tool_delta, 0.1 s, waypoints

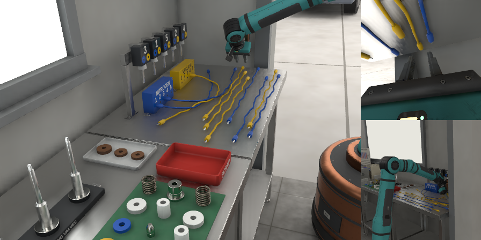R 270 490 1642, 25 76 59, -92 0 40, 31. Camera 1349, -2 44 90, 100 6 0

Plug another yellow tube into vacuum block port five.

R499500509499500499496
